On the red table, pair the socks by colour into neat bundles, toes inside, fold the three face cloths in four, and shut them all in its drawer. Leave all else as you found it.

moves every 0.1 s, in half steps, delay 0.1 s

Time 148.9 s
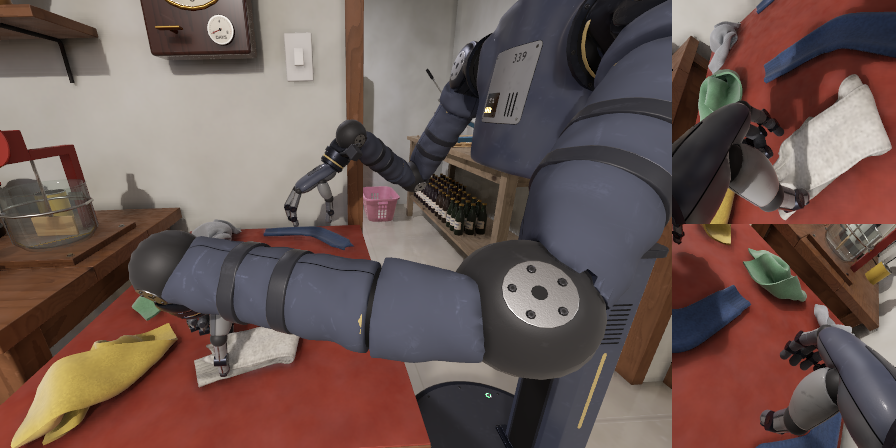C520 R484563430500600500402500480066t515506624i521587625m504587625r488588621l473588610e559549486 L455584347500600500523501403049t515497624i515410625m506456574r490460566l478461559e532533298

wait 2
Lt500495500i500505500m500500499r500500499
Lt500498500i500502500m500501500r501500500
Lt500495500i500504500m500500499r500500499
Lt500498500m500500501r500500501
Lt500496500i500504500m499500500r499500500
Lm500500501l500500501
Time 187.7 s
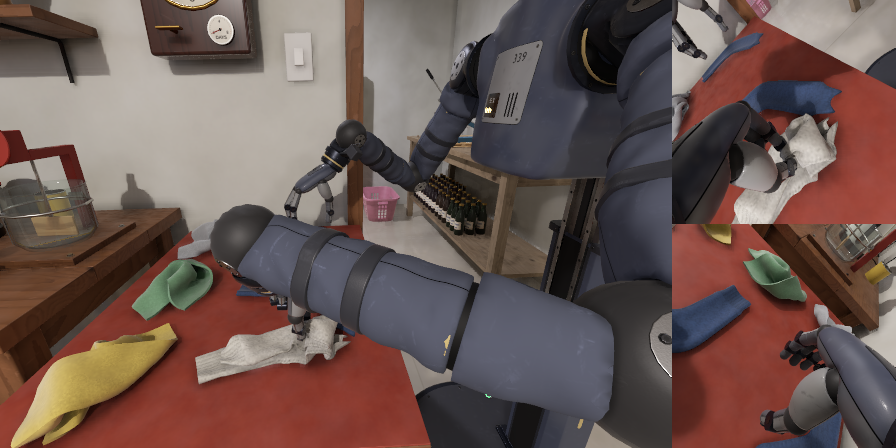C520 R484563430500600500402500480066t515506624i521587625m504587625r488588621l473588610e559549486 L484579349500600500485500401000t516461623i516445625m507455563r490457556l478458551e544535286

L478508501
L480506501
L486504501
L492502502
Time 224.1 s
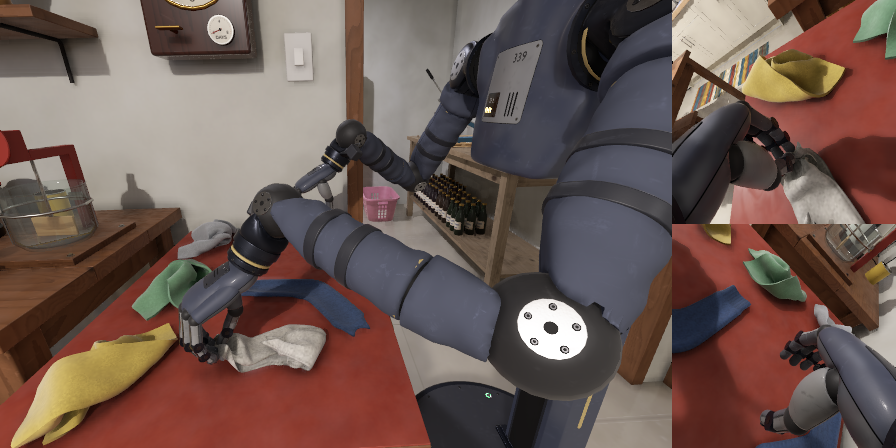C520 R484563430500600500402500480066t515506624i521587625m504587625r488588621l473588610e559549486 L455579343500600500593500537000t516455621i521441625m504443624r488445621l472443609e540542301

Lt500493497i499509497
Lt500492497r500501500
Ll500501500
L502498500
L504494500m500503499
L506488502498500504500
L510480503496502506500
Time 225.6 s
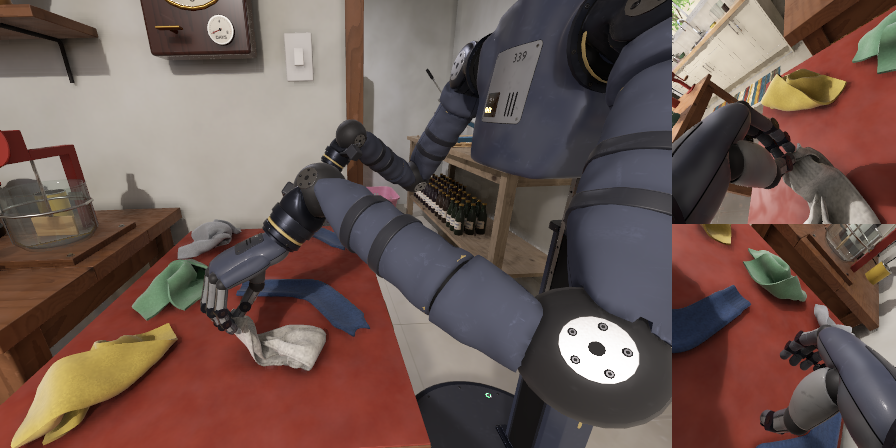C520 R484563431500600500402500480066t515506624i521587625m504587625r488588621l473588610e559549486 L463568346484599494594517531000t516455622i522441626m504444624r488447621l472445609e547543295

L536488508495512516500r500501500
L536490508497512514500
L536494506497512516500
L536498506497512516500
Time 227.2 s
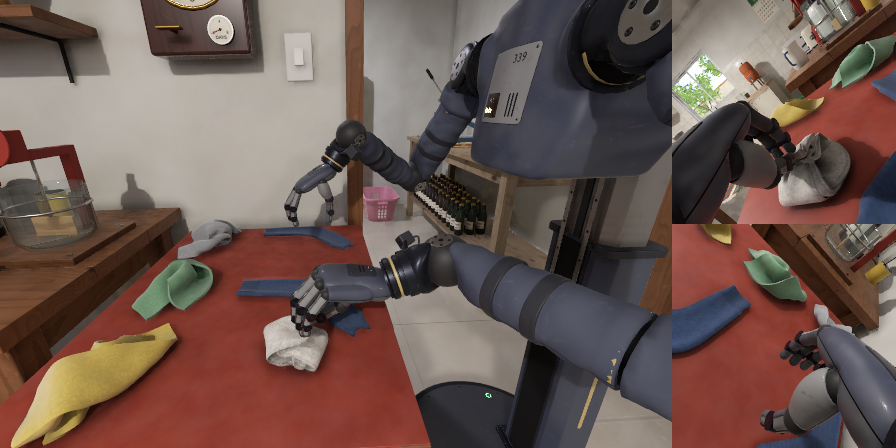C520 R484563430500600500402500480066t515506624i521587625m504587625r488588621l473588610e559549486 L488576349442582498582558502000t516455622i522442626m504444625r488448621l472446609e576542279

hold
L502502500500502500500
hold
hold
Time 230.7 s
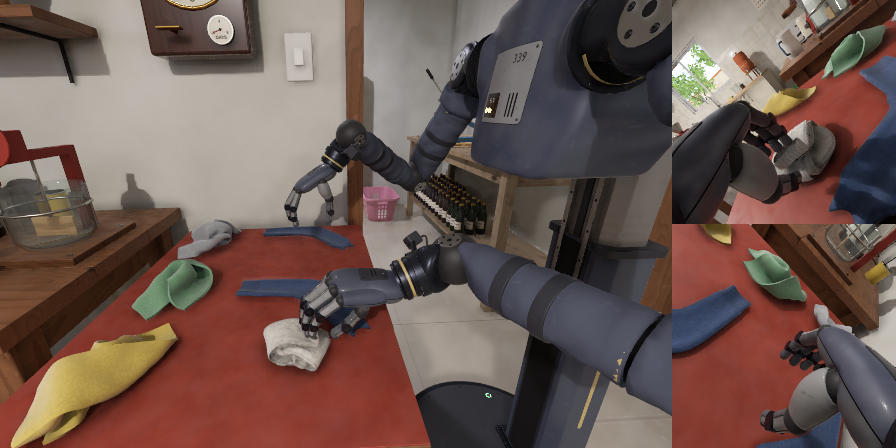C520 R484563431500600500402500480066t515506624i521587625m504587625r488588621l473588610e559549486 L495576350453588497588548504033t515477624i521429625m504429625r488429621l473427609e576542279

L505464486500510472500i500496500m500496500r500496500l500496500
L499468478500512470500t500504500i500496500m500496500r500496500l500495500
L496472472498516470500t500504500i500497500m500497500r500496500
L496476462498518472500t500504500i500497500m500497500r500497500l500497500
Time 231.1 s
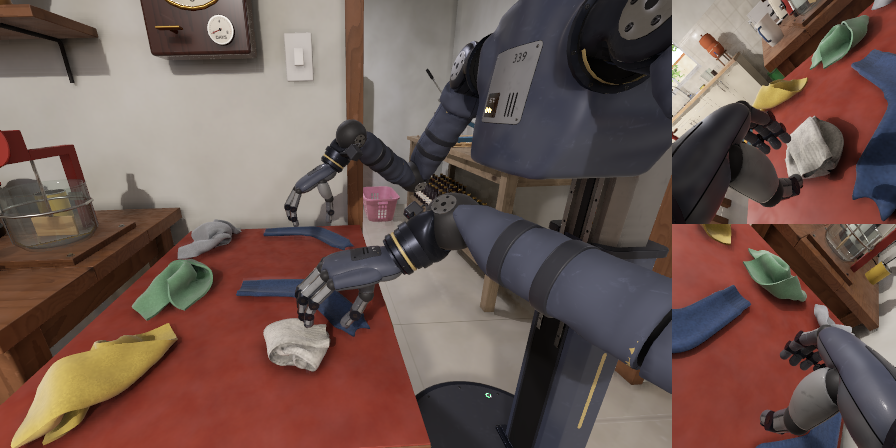C520 R484563431500600500402500480066t515506624i521587625m504587625r488588621l473588610e559549486 L496570346469595500595531497041t515481624i521425626m504425625r488424621l472422609e571536274

L496480456499518474500t500504500i500497500m500497500r500497500l500497500
L495482448499520474500i500497500
L493486442497524476500
L491490442497524478500m500499500r500499500
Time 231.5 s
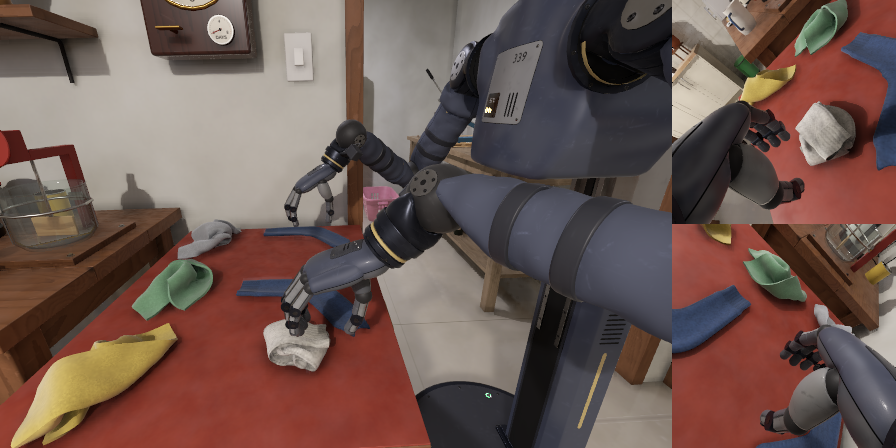C520 R484563430500600500402500480066t515506624i521587625m504587625r488588621l473588610e559549486 L495566335490600501598510480049t515485624i521421626m504421625r488421621l472419609e568517261

L491494448497520482500l500499500
L494496460497514488500
L497498474500510492500
hold
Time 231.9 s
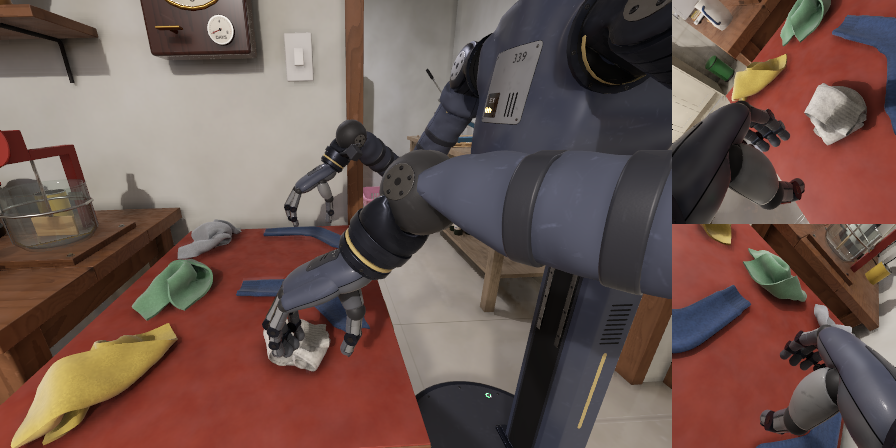C520 R484563430500600500402500480066t515506624i521587625m504587625r488588621l473588610e559549486 L494565326500600500595500469050t515485624i521421625m504421625r488421621l472418609e569508257

hold
L500500500
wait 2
Re509514477
Re518530455
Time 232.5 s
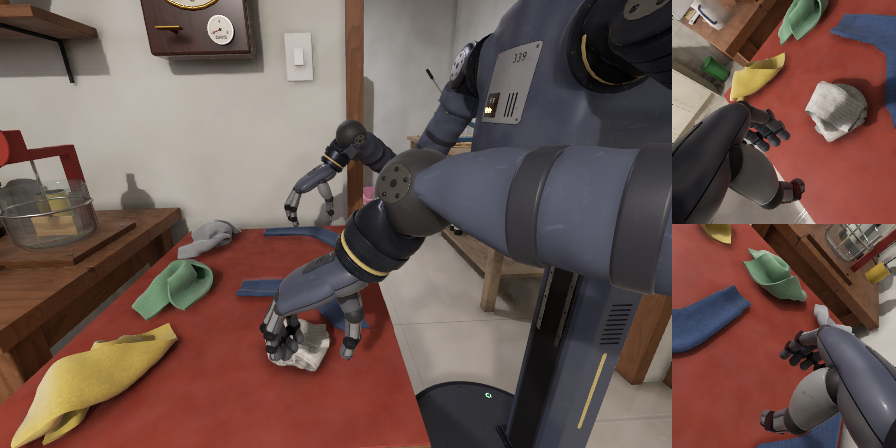C520 R484563431500600500402500480066t515506624i521587625m504587625r488588621l473588610e560551485 L494565326500600500595500468050t515485624i521421625m504421625r488421621l472418609e569507257

Re521534443
Re521532439
Re515522451
hold
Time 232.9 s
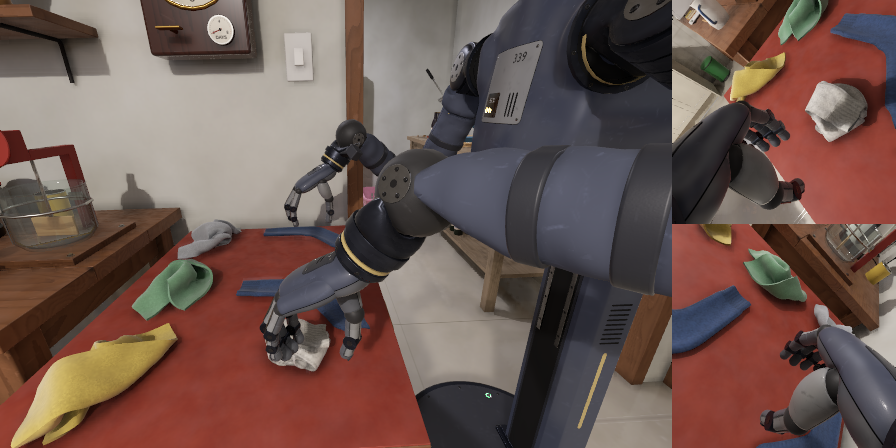C520 R484563430500600500402500480066t515506624i521587625m504587625r488588621l473588610e564557473 L494565326500600500595500468050t515485624i521421625m504421625r488421621l472418609e569507257

hold
hold
hold
hold
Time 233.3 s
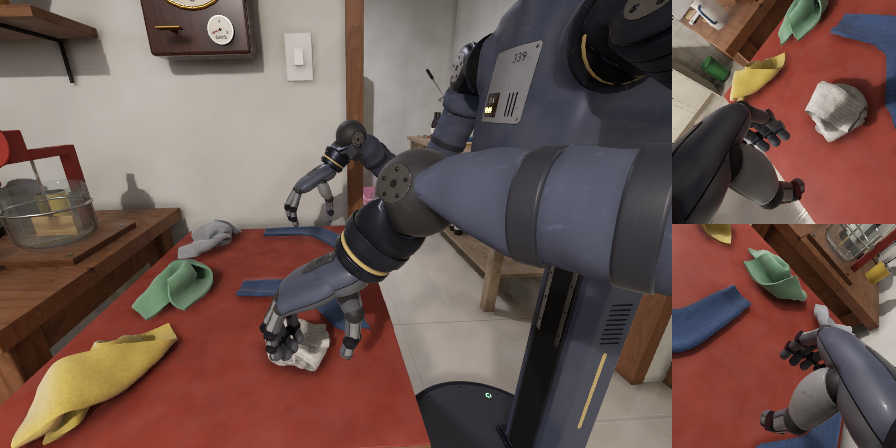C520 R484563431500600500402500480066t515506624i521587625m504587625r488588621l473588610e564557473 L494565326500600500595500468050t515485624i521421625m504421625r488421621l472418609e569507257

R498500506
R497500516t500501500i500499500r500499500
R496504532502502500500m500499500
R495508546504506500500l499500500
R493512556506508502500t501505500i500497500m500498500
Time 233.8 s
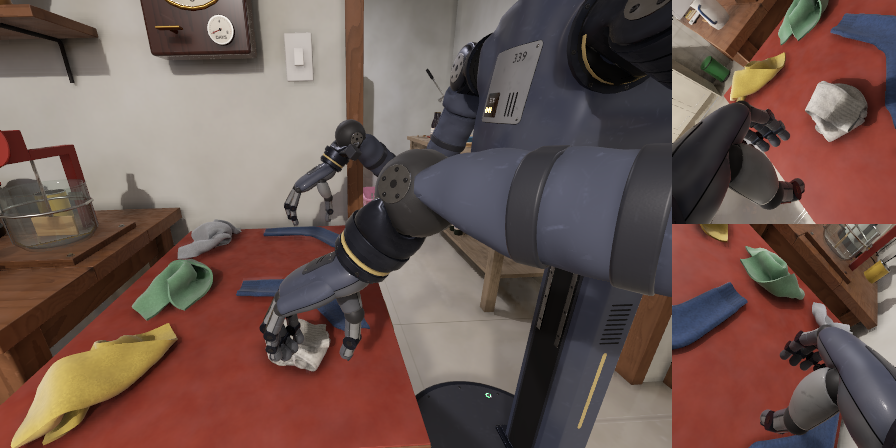C520 R483563435500600501402500481065t515507624i521587625m504587625r488587621l473588610e565556476 L494565326500600500595500468050t515485624i521421625m504421625r488421621l472418609e569507257

R491514563506508502500t501500500i500499500m500499500r500499500
R490518565506510502500t500505500i500497500m500498500
R489522563504512500500t500499500i500501500m500499500
R489522561504514500500m500500499
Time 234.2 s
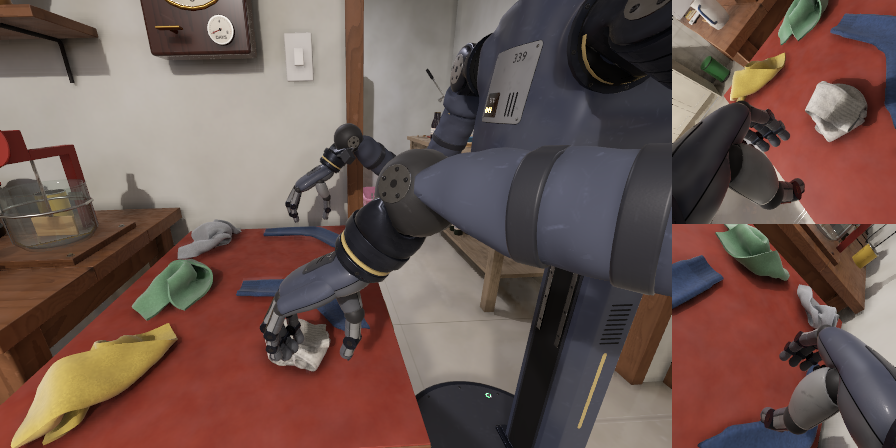C520 R481567448499600505401500488060t515510624i521584625m504585625r488587621l473586610e569555482 L494565326500600500595500468050t515485624i521421625m504421625r488421621l472418609e569507257

R489524561506514502500i500501500m500501500
R489526561506516502500
R489528561506520500500l500503499
R489534559506522500500
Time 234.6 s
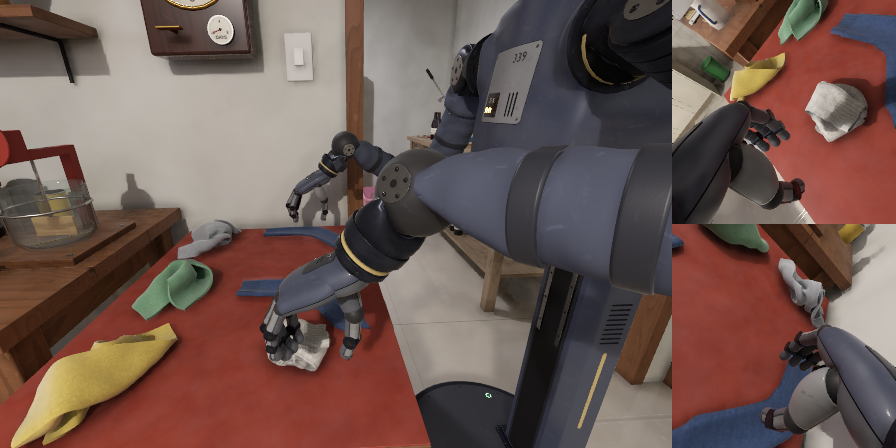C520 R479572462500600509400500499062t515509624i521585625m504586625r488586621l472586610e573554484 L494565326500600500595500468050t515485624i521421625m504421625r488421621l472418609e569507257

R489540551506520500500
R492542532504514500500
R497542514
R500534502
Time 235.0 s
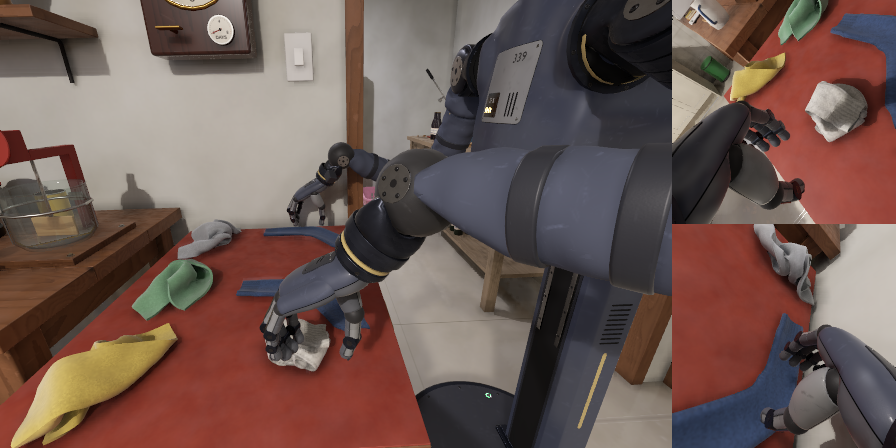C520 R477580471502599512401500512062t515509624i521585625m504586625r488586621l473587610e575554484 L494565326500600500595500468050t515485624i521421625m504421625r488421621l472418609e569507257

R502522500
R500510500
R500504500
hold
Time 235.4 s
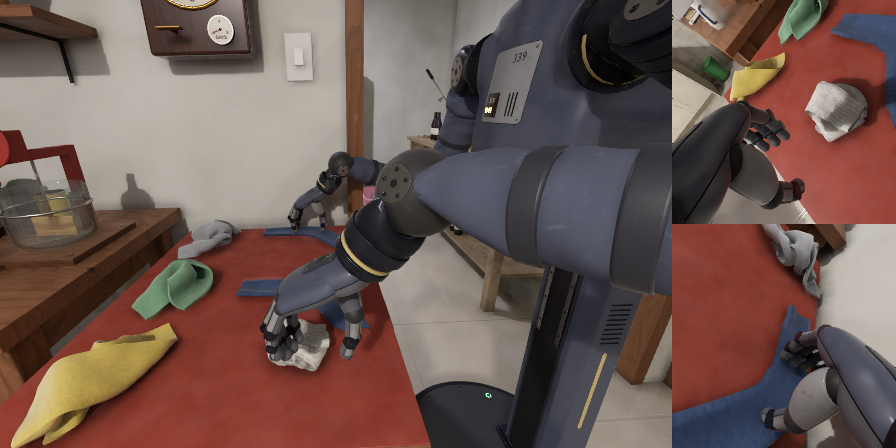C520 R477584471502599512401500512062t515509624i521585625m504586625r488586621l473587610e576555483 L494565326500600500595500468050t515485624i521421625m504421625r488421621l472418609e569507257

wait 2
R500502500
hold
R500504500
R500504500
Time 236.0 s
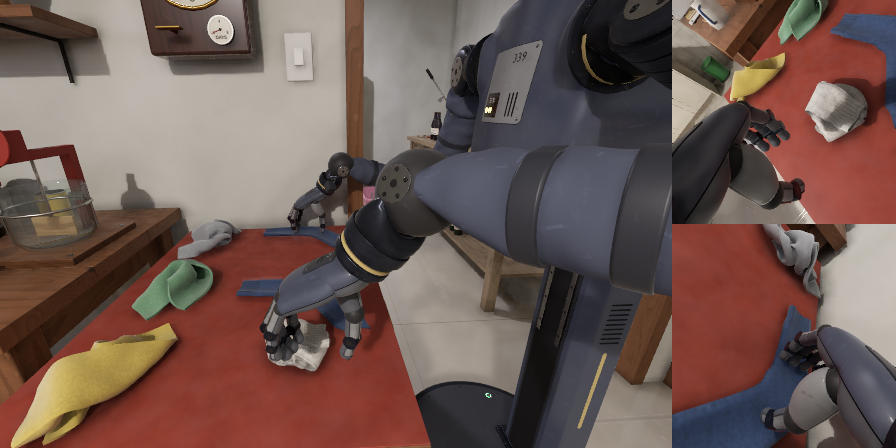C520 R477585471502599512401500512062t515509624i521585625m504586625r488586621l473587610e576555483 L494565326500600500595500468050t515485624i521421625m504421625r488421621l472418609e569507257

R500504500
R500504500
R500504502
R502504502
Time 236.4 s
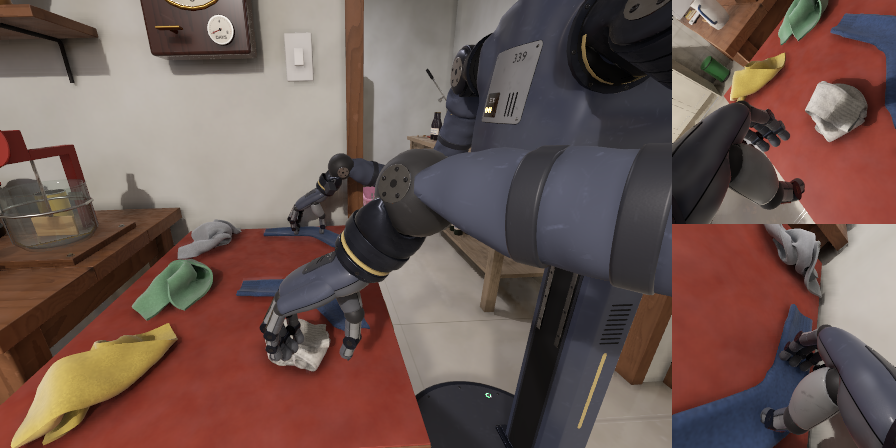C520 R477586471502599512401500512062t515508624i521585625m504586625r488586621l473587610e576555483 L494565326500600500595500468050t515485624i521421625m504421625r488421621l472418609e569507257

R502504502
R500504500
Rt500499500
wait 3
R502504496
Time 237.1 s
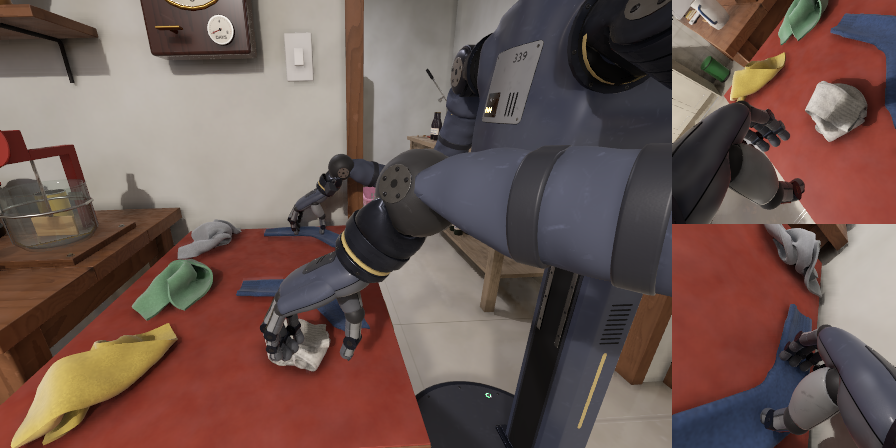C520 R477586471501599512401500512063t515508624i521585625m504586625r488586621l473587610e576555483 L494565326500600500595500468050t515485624i521421625m504421625r488421621l472418609e569507257

R501504488
R501504478
R500504472498500500500
R502506468
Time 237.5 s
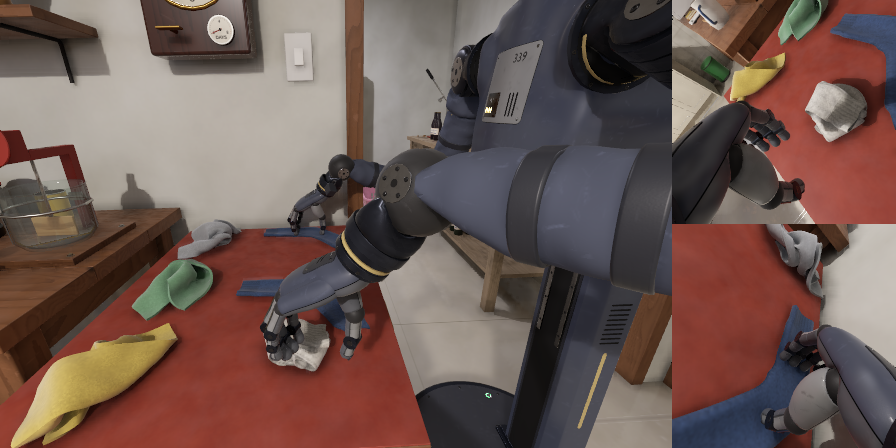C520 R477586468501599512401500512063t514508624i521585625m504586625r488586621l473587610e576556481 L494565326500600500595500468050t515485624i521421625m504421625r488421621l472418609e569507257

R502506464
R502506464498500500500t502500500i501500500
R502506462
R502506462
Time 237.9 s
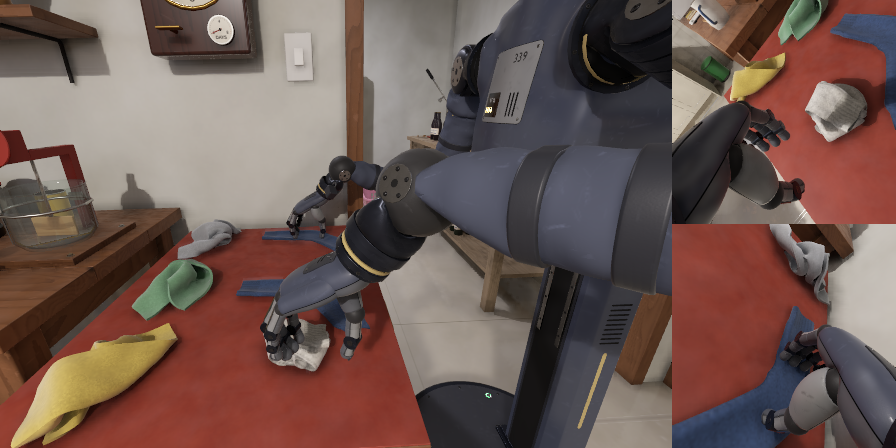C520 R477586461501599511401499512063t513508624i521586625m504586625r488586621l473587610e575558477 L494565326500600500595500468050t515485624i521421625m504421625r488421621l472418609e569507257

R502506462498500498500t503500500
R502506462m500499500
R502506464498500500500
R502506464498500500500
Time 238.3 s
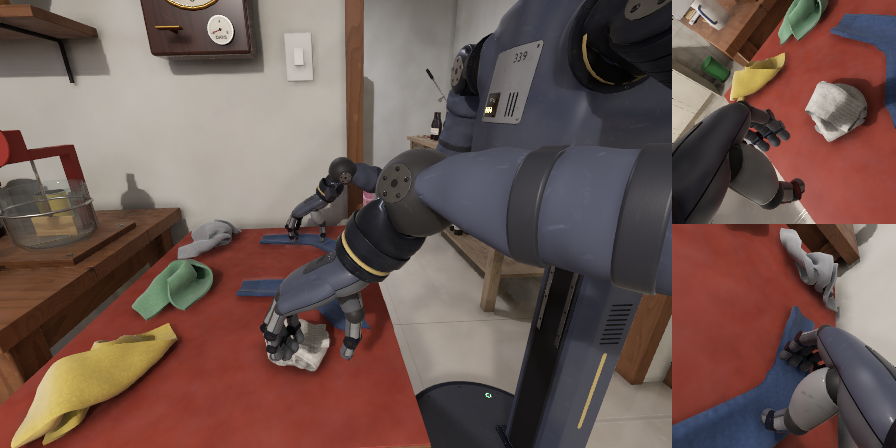C520 R478586454501600510401500512063t515508624i521586625m504586625r488586621l473587610e574559472 L494565326500600500595500468050t515485624i521421625m504421625r488421621l472418609e569507257

R502506462t503500501
R502506462498500500500
R502506462
R502506464496500500500
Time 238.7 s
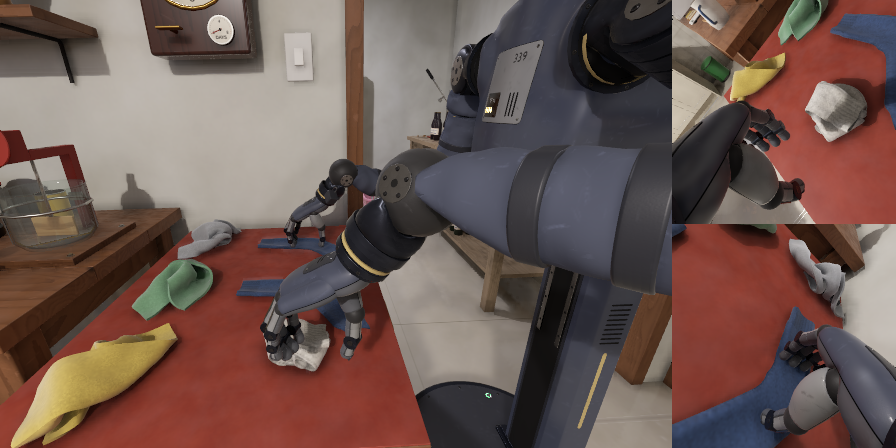C520 R478586446501600509401499512063t514508625i521585625m504585625r488586621l473587610e573560468 L494565326500600500595500468050t515485624i521421625m504421625r488421621l472418609e569507257

R502506464t503501500
R502506464
R502506462498500500500
R502504462m500501500
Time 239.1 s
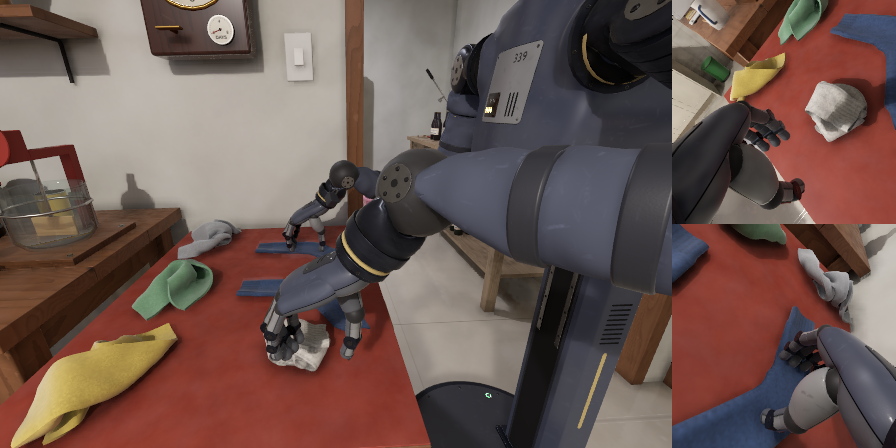C520 R478586439501600507401500512062t514508625i521585625m504585625r488586621l473587610e572561463 L494565326500600500595500468050t515485624i521421625m504421625r488421621l472418609e569507257

R502504464t503501500l499502499
R500506468498500500500
R501506476t503500500i500500501
R501504484l500502499
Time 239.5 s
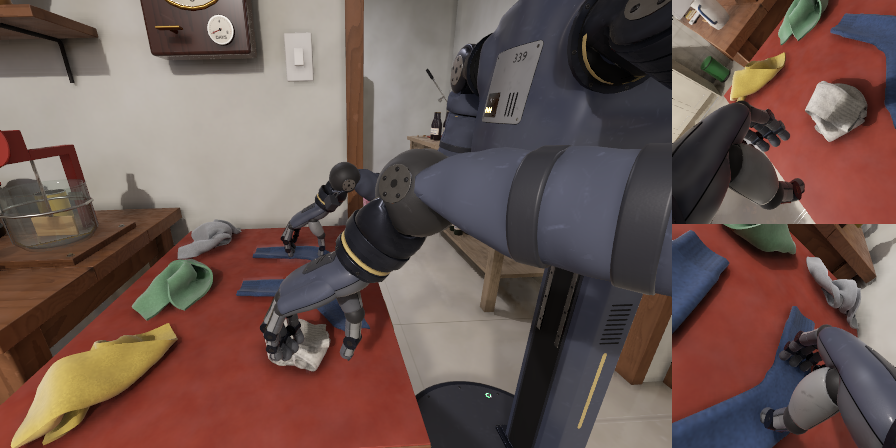C520 R478586432501600506401500512062t515509624i521585625m504586625r488586621l473586610e571562459 L494565326500600500595500468050t515485624i521421625m504421625r488421621l472418609e569507257

R501504490i499500500
Rt501500500
Ri500499500
hold
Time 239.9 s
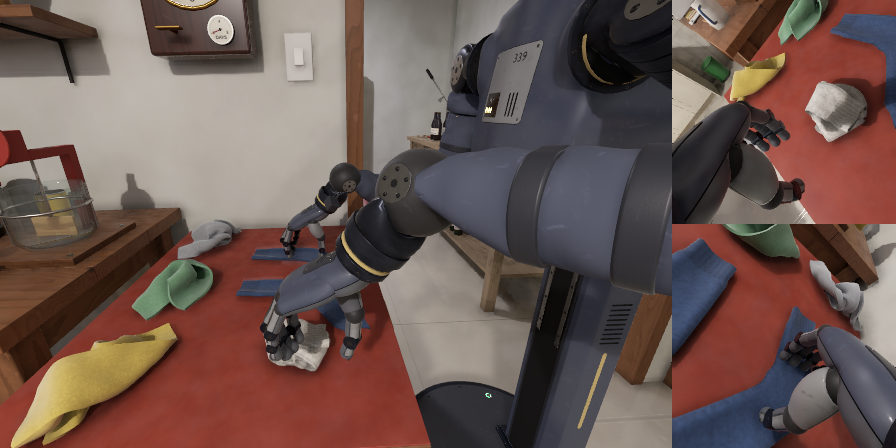C520 R478586430501600506401500512062t516509624i521586626m504586625r488586621l474585610e571562458 L494565326500600500595500468050t515485624i521421625m504421625r488421621l472418609e569507257

Rm500499500
R500502500t499500500r500499500l499503499 L500500504500502500500t500499500i500501500m500501500l500501500
R500498500i501499499l500498500e495498512 L502500508500504500500
R500490500498500500500t499503500i500501500r500495500l499498499e487494525 L509500520500510500500t501498500r500503500l500503500
R498480500t499508500i500498500m500498500e480490533 L516500531498518500500t501492500i500504500m500502500l500503500
R498472500498500500500t500514499i500495500m500496500r500495500e477490525 L518500539500524500500t500495500i500505500m500505500r500505500l500505500
